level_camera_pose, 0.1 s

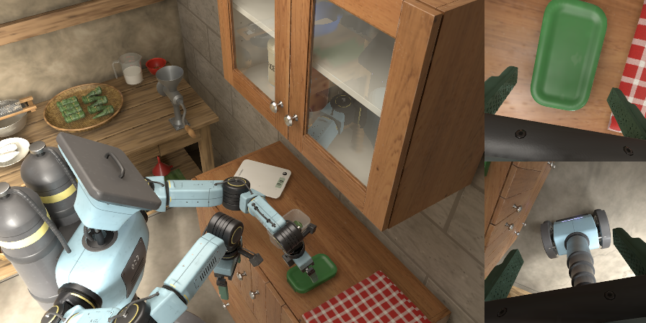R -86 1114 724, 0 100 0, -26 0 -96, 110. L 137 1312 889, 27 95 16, 50 1 -87, 110. Camera 1402, -3 68 73, 100 5 0
R478778431500600500474500404110 L534828472527595516550501413110

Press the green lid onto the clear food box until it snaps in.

L534828472527595516550500413110
